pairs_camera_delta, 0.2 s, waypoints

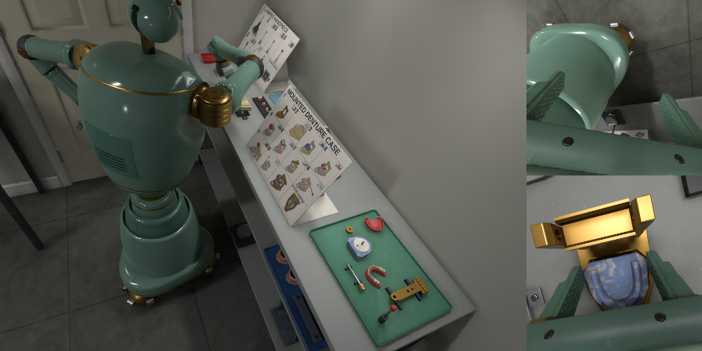R -145 -447 1585, 26 55 79, 35 71 -61, 73. L -716 -120 1509, 9 81 59, 18 -59 79, 110. Base. Camera 1744, 11 -68 -72

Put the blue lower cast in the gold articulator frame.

R: position x=+0 y=+3 z=+4 grip=-10 | L: position x=+0 y=+0 z=+0 | base forward=+0 left=+0 turn_left=+0.0
